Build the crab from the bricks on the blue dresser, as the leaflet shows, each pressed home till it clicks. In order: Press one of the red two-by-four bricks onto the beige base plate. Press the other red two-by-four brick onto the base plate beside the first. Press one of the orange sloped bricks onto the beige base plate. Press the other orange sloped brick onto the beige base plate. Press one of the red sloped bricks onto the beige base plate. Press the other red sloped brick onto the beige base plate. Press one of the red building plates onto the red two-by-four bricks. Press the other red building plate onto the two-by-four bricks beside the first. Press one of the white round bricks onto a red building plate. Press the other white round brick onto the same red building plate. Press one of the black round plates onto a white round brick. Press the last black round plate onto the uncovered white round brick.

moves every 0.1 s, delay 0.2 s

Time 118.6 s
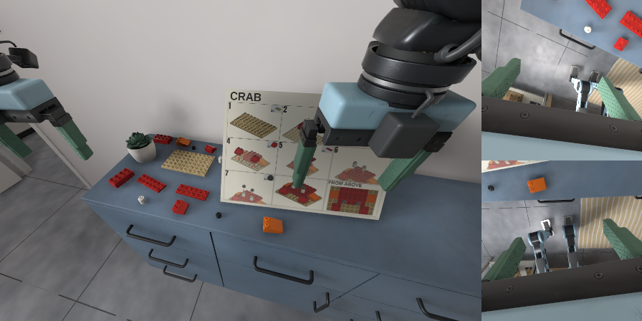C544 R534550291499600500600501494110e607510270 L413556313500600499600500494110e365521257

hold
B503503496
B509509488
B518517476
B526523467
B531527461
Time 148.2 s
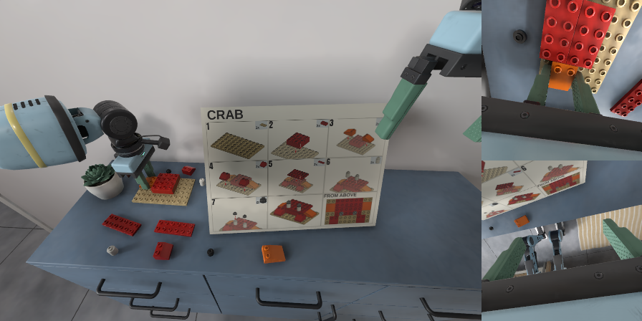C544 R563537301499600500600501494110e620512259 L429607339500600500492500400031e382539280

hold
hold
hold
L500500500500500500510
hold
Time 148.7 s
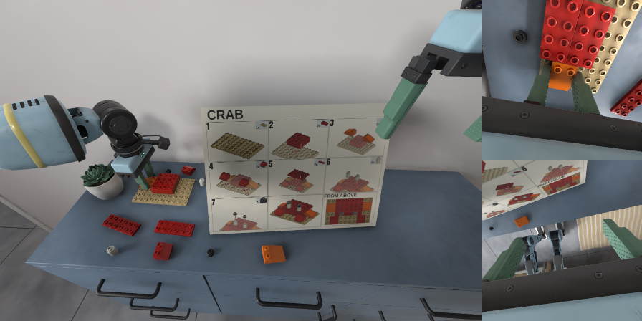C544 R563537301499600500600501494110e620512259 L429607339500600500492500400031e382539280

hold
hold
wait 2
L500487499e499491499
L502474497e499484498
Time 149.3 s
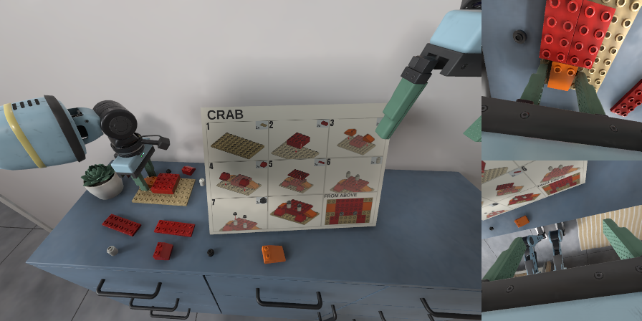C544 R563537301499600500600501494110e620512259 L429607339500600500492500400041e382539280

L511464487500499500500
L522462476500498500503
L532473465500497500500
L539487459500497500504
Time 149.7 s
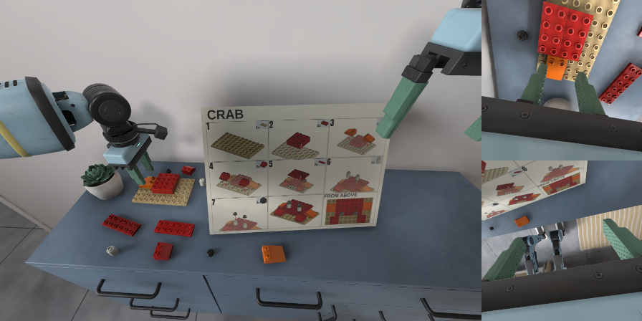C544 R563536301499600500600501494110e620512259 L432595335500600500493500400041e381533279

Re500500499 L542496457499497500500e508492506
L545500458499497500500e514492510
L547501460e521494515
L550501463499498500503e528494519
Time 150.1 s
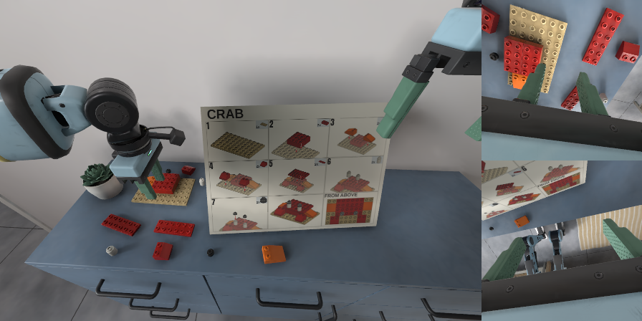C544 R563536300499600500600501494110e620511258 L449589317500600501497501400045e382528278

L552501467499497500500e536494522
L554501471500497500500e541492522
L556500475500497499500e548492521
L557500478e553494519
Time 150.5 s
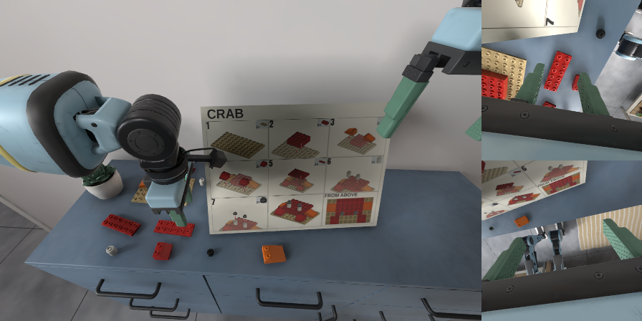C544 R563536300499600500600501494110e620511258 L474589300499600501502501400048e399524289

L558501482499498499500
L559503485500497500500
L558508487500497500500
L554513488500498499500e555506505
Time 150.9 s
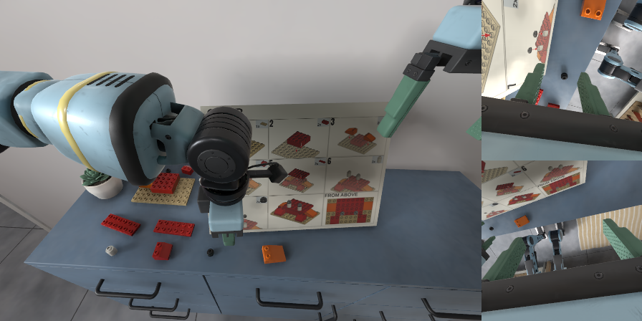C544 R563536300499600500600501494110e620511258 L496589293499600500505500400048e417523295

L538519492500498499500e537509502
L520521496e522511501
L506514499
hold
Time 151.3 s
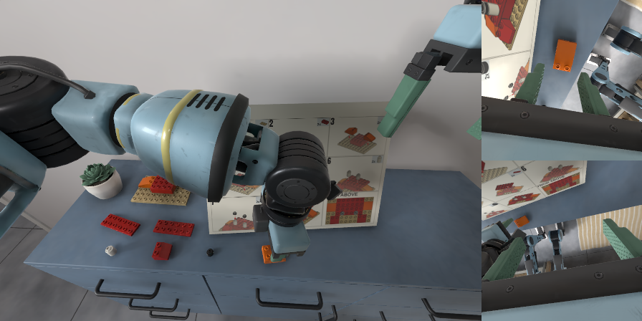C544 R563536300499600500600501494110e620511258 L515595288499600500509500400048e440525297

hold
L500500501
L500501501
L499508500
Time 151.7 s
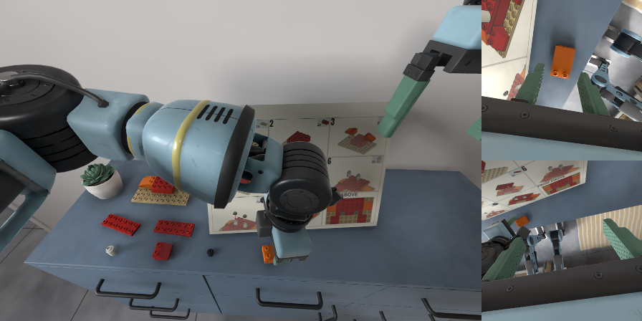C544 R563536300499600500600501494110e620511258 L516598288500600500509500400048e442527297

L498515499500499500500
L499518499
L500516499
L500511499
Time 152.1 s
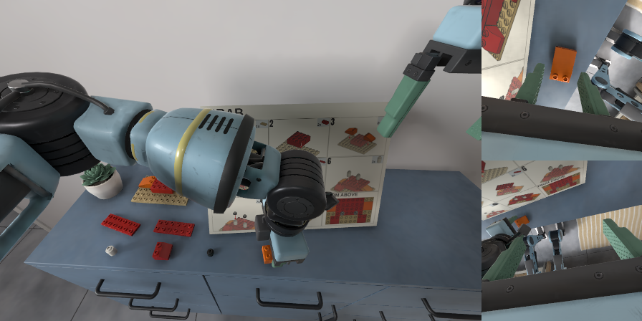C544 R563536300499600500600501494110e620511258 L516602288500600500510500400048e442530297

L500507500
L500505501
hold
hold
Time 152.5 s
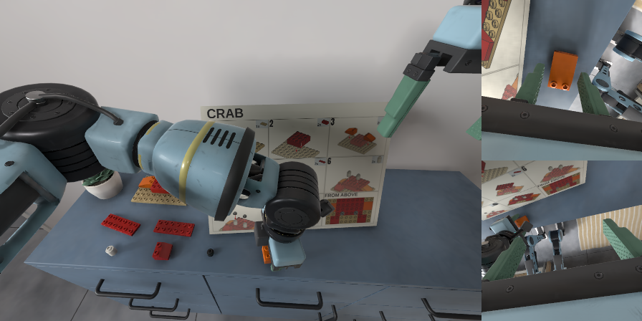C544 R563536300499600500600501494110e620511258 L516607287500600500509500400048e443533298

L500500500500500500469
hold
hold
hold
hold
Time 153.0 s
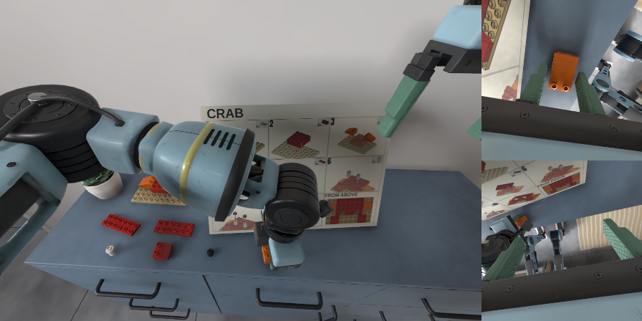C544 R563536300499600500600501494110e620511258 L516607288500600500509500400034e443533298

hold
L498488499
L492476499e488484499
L474473500500502500500e472479498
L457478499500503500500
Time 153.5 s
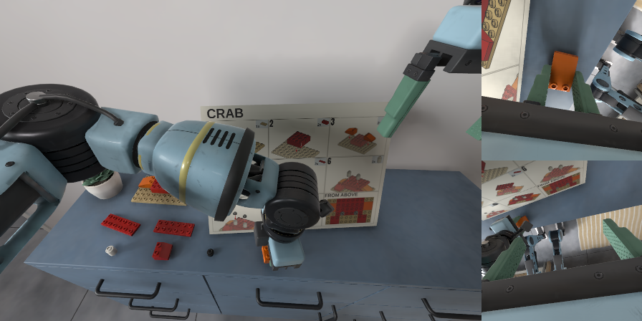C544 R563536300499600500600501494110e620511258 L516605287500600500509500400031e442532298

L448487500500503500500
L445495501500503500500
L444498505500503501500e443497486
L445500511499503501500e444498483
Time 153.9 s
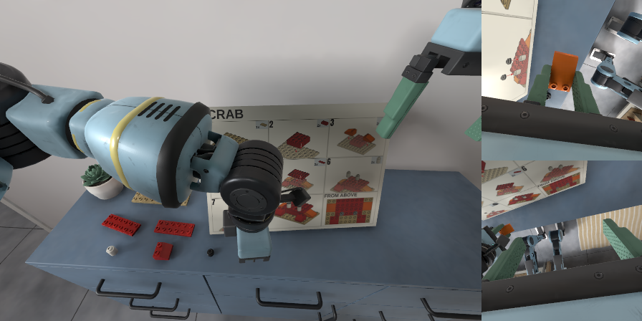C544 R563536301499600500600501494110e620512258 L500596287500600501506500400031e425526297

L448500520499503501500
L453500529500503501500
L461500538500503501500
L469500546500503500500
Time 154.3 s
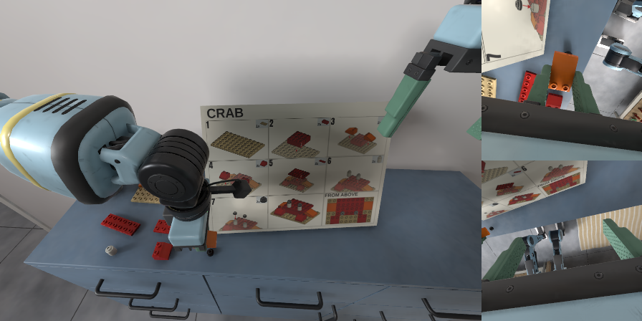C544 R563536300499600500600501494110e620511258 L476595292500600500501500400031e401526290

L476500551500503500500e493502496
L483500554501503500500
L488501555501503501500
L490504552501503501500
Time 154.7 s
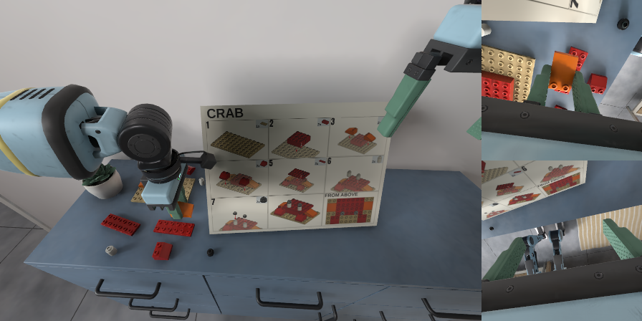C544 R563536300499600500600501494110e620511258 L461596314500600499496499400031e391529285

L493507541501503500500
L496509527e510504506
L499506513
hold
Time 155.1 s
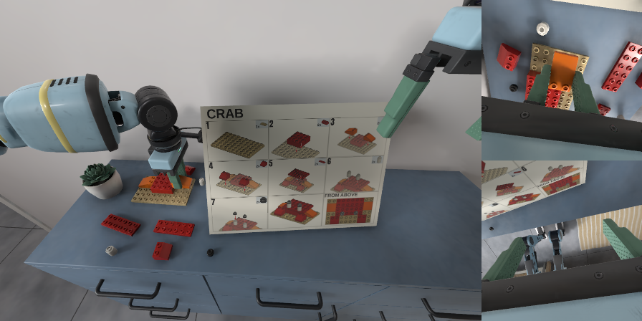C544 R563536300499600500600501494110e620511258 L457597333500600499492499400031e395532288

hold
hold
L499505501
L499509501
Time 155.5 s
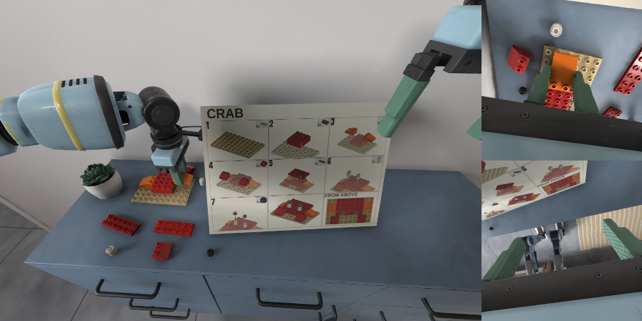C544 R563536300499600500600501494110e620511258 L456599336500600500492500400031e397532289

L499511501
L499510500
L499508500
L499506500
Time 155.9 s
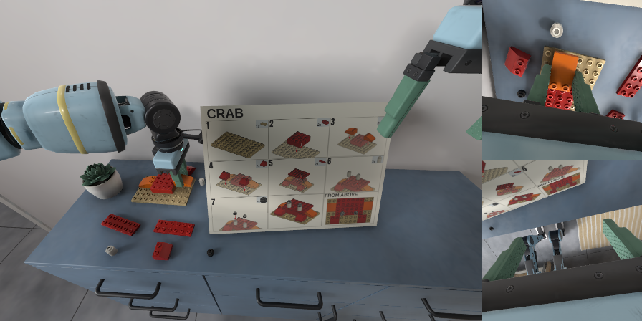C544 R563536300499600500600501494110e620511258 L456602336500600500492500400031e397534289

L499505500
L499504500
L499504500
L499506500
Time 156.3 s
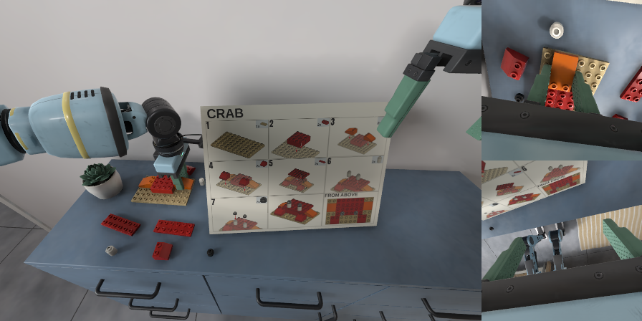C544 R563536300499600500600501494110e620511258 L455605336500600500492500400031e397535289

L499508500
L499510500
L499512500
L499514500
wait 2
L499510500
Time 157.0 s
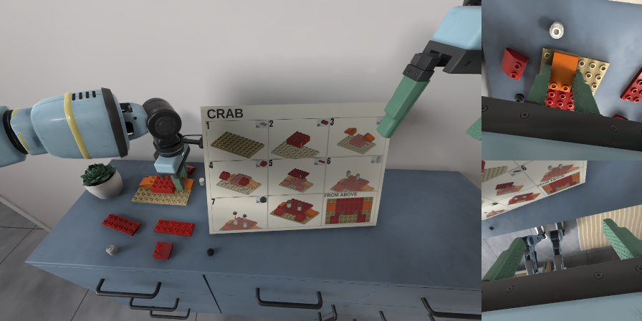C544 R563536301499600500600501494110e620511259 L455605337500600500492500400031e397536290

L499506500
L499505500
hold
hold
L499504500
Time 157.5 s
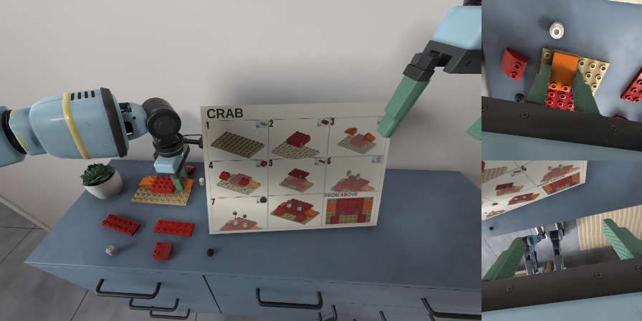C544 R563536300499600500600501494110e620511258 L455605337500600500492500400031e397536289

L499503500
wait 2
L500501500
L500500500
hold
L499500500
hold
L499501500
hold
L499501500
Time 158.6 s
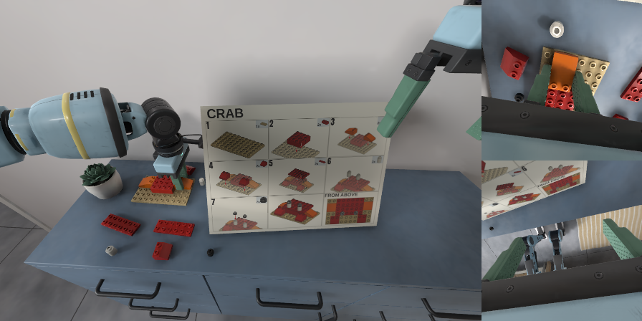C544 R563536300499600500600501494110e620511258 L455605336500600500492500400031e397536289

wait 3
L500503500
L500505500
L500507500
L500509500
L500510500e502501501
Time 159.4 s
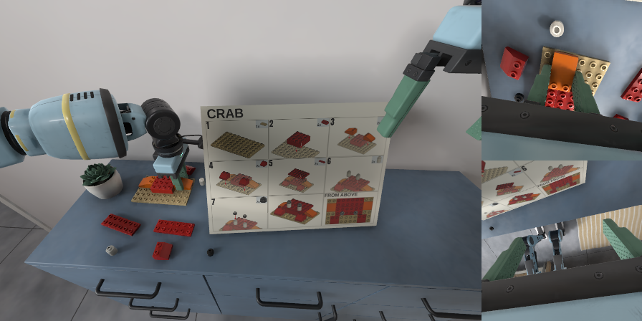C544 R563536300499600500600501494110e620511258 L455605337500600500492500400031e396536289

L500512500
hold
L500509500
L500505500
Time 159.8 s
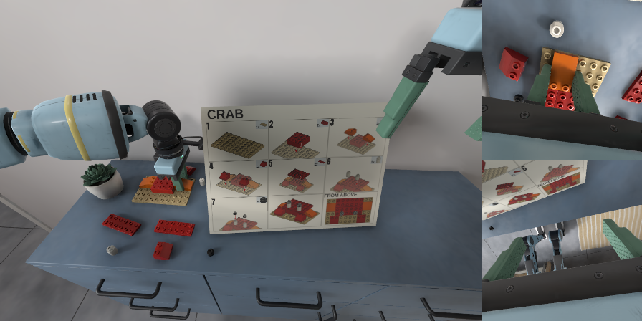C544 R563536301499600500600501494110e620512259 L455607337500600500492500400031e397536290

L500501500
hold
L500500500
hold
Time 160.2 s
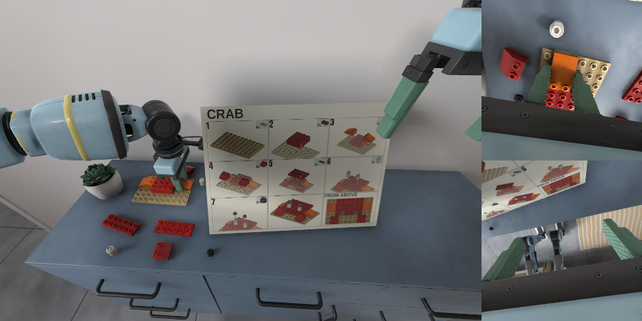C544 R563536301499600500600501494110e620511258 L455606336500600500492500400031e396536289

hold
L500500500500500500510
hold
hold
hold
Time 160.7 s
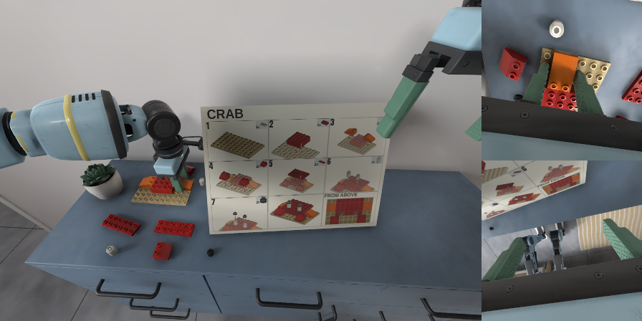C544 R563536301499600500600501494110e620511258 L455606336500600500492500400041e396536289

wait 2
L500490500
L500481501500497500503
L500478503500484500500
L500481506500471500504e503488500
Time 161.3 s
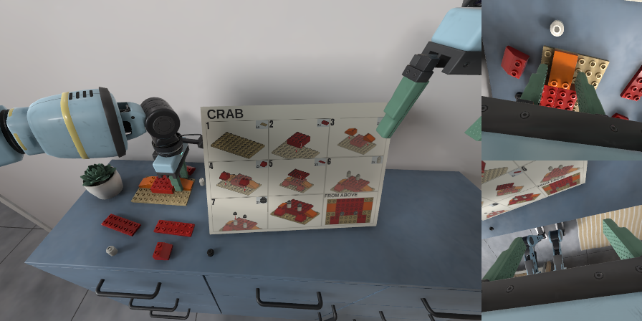C544 R563536301499600500600501494110e620511258 L455602337500600500494500400043e396534289

L501485513500465500500e509489503
L501490518500463500500e512495505
L501495521500463499500e513499506
L500500521500463499500e515499507
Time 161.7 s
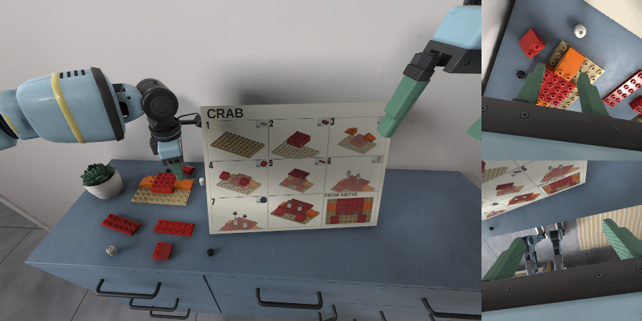C544 R563536300499600500600501494110e620512258 L455596341500600500535500406047e398531289

L500502521500464500500
L500503520500465500503
L500507514500472500500
L500507508501481500500
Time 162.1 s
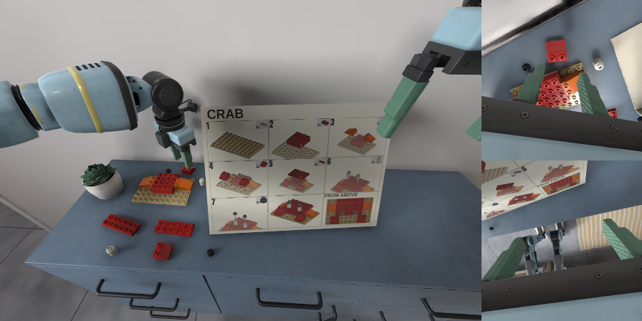C544 R563536301499600500600501494110e620511258 L455596351500600500583500445049e406531293

L500505503501491500500
L500502501500497500500
hold
hold
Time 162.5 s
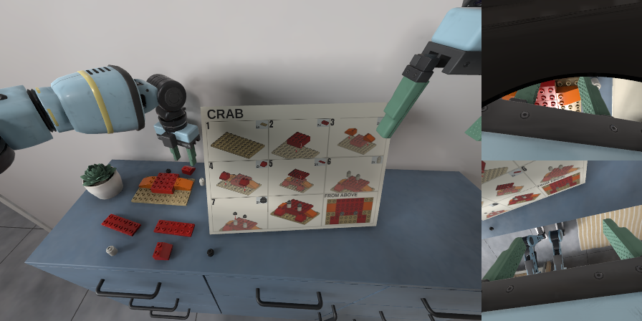C544 R563536301499600500600501494110e620511258 L455598353500600500592500460050e408532294

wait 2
L500502500502499499500
L500506500504497498500
L500509500505497498500
L500511500504498499500
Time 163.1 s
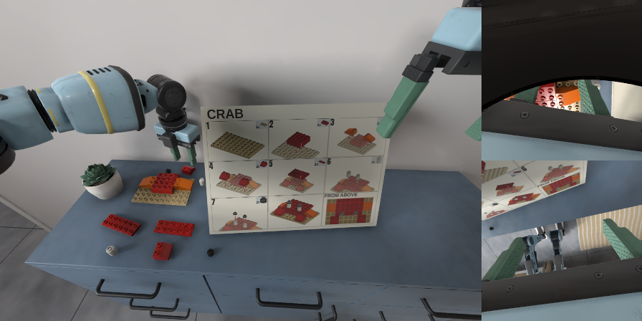C544 R563536301499600500600501494110e620511258 L455598353500600501592500461050e407533294

L500513500502499499500
L500514500e500502500
L500512500e501503501
L500509500e501504501
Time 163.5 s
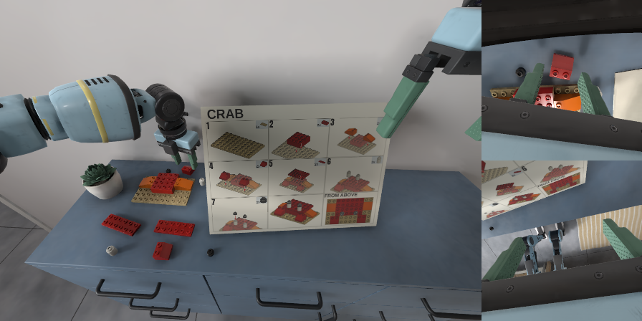C544 R563536301499600500600501494110e620511258 L455603353502600507593500464050e404535293

L500507500
L500503501
L500503500
L500501500
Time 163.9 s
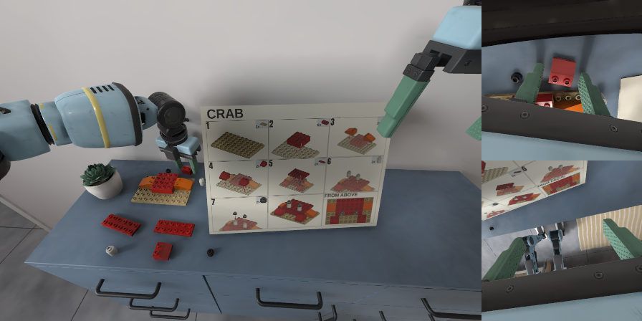C544 R563536300499600500600501494110e620511258 L455608353503600507593500464050e405536293

hold
L500499500500500500468
hold
L500500500
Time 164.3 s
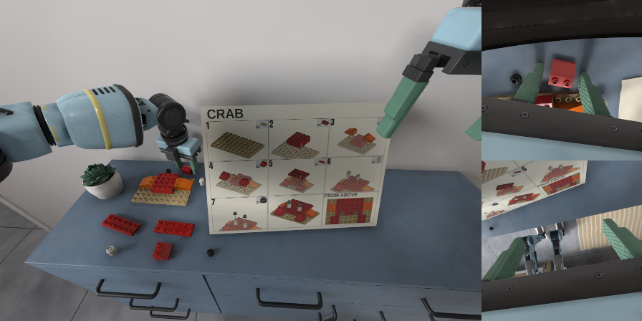C544 R563536300499600500600501494110e620511258 L455608353503600507593500464050e405536293

hold
hold
hold
L500489499
L500478499500502500500
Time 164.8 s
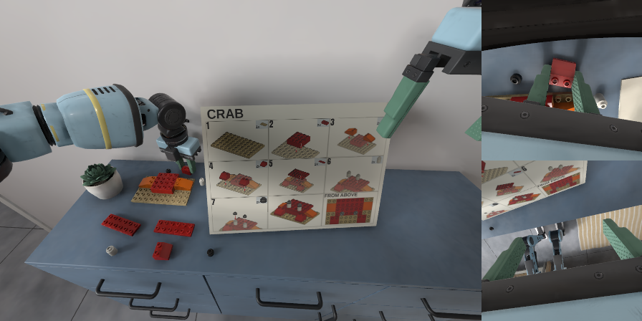C544 R563536300499600500600501494110e620511258 L455608353503600507593500464031e405536293

L498474497500511500500
L494477494500522501500
L490484491500531501500e486493493
L487492488500538500500e482496491
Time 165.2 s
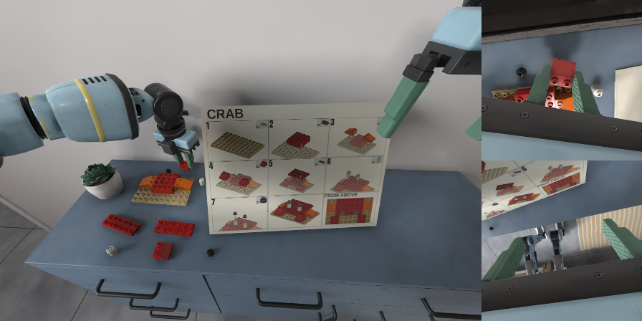C544 R563536300499600500600501494110e620511258 L455600353503600506591500458031e403533292

L486497486499541500500e482500491
R500500500 L486498486499541500500e484502492
L486499486500541501500e484502491
L486499486500542501500e485501491
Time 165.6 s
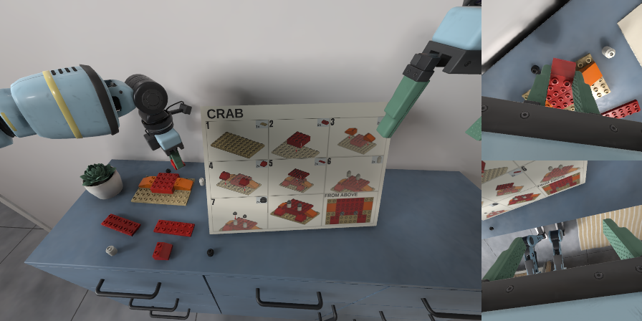C544 R563536300499600500600501494110e620511258 L450595348506600504556500417031e396531288

L486500486500542500500
L486500486500541500500
L486500486500541501500
L486501486499541501500e489501492
